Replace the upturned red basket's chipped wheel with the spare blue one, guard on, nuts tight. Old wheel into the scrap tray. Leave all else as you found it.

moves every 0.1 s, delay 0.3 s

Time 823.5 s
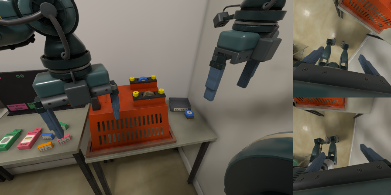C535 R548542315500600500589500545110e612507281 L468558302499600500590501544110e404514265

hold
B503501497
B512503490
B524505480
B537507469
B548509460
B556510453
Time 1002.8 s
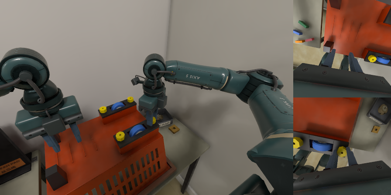C535 R506591339500600500552500585027e579549329 L447579305500600500583500555042e389535259

R500500501500558499500
R501500501500558499500
R501500501500558499500e501498500
R501500501500557499500
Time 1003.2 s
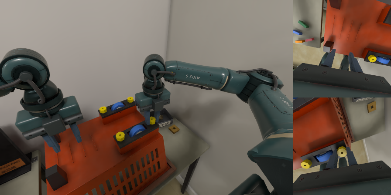C535 R505591339500600500594500533027e579549329 L447579305500600500583500555042e388535259

R501500501500558499500
R501500501500558499500
R501500501499558499500
R502500501499558499500e501496500
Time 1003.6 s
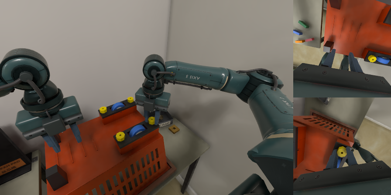C535 R505591339500600501589501454027e579549329 L447579305500600500583500555042e389535259

R502500501499558499500
R502500500499558499500
R502500500499557499500
R502500500499558499500
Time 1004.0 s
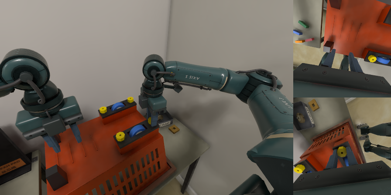C535 R505591339500600501528501404027e579548329 L447579305500600500583500555042e389535259

R502500500499557499500
R502500500499556499500
R502500499499547499500
R502500499499538500500
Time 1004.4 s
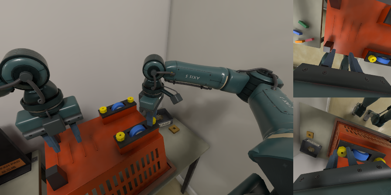C535 R505591339500600501449501414027e579548329 L447579305500600500583500555042e389535259

R501500499498532500500
R501500499498531500500e500498500
R501500499499531500500
R501500499499530500500
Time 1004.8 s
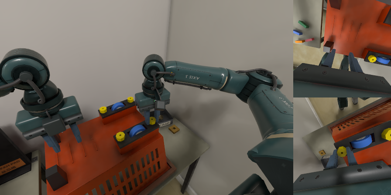C535 R505591339500600501406501465027e579549329 L447579305500600500583500555042e389535259

R500500500500496500500
hold
hold
hold
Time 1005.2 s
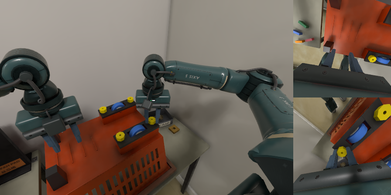C535 R505591339500600500400500501027e579548329 L447579305500600500583500555042e389535259

hold
R500500500500506500500
R500500500500512500500
R500500500500511500500
hold
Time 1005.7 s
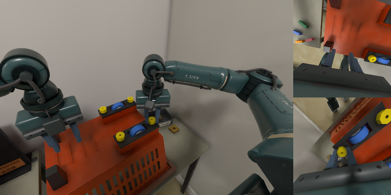C535 R505591340500600500400500493027e579548329 L447579305500600500583500555042e389535259

hold
R500500500500502500523
hold
hold
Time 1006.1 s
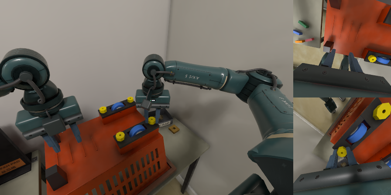C535 R505591339500600500400500504027e579549329 L447579305500600500583500555042e388535259

hold
hold
hold
R500499500
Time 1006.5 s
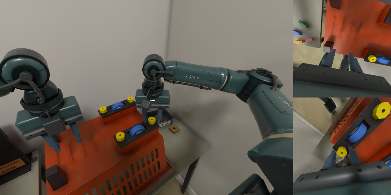C535 R505591340500600500400500505044e579549329 L447579305500600500583500555042e389535259

R500494500
R501487501
R505477504
R511470508
R523470516
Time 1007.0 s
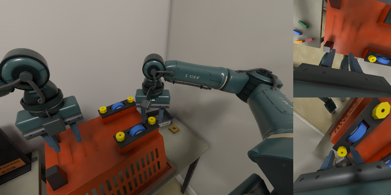C535 R505590339500600500400500505050e579548329 L447579305500600500583500555042e388535259

R533476523
R536481525
R533484522
R524488516
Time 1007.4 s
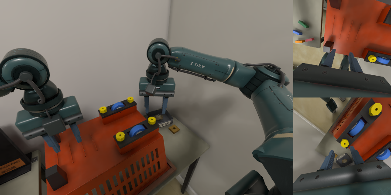C535 R510579343500600500400500505050e581544328 L447579305500600500583500555042e389535259

R515493510
R506497504
R502499502
R500500500
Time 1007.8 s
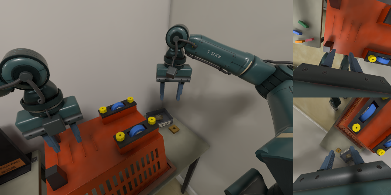C535 R524572351500600500400500505050e589543324 L447579305500600500583500555042e388535259

hold
hold
hold
hold
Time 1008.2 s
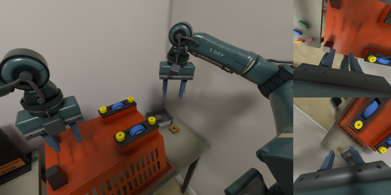C535 R525571353500600500400500505050e590542323 L447579305500600500583500555042e389535259

hold
hold
hold
hold
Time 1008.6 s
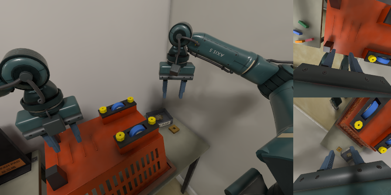C535 R525571353500600500400500505050e590542323 L447579305500600500583500555042e389535259

hold
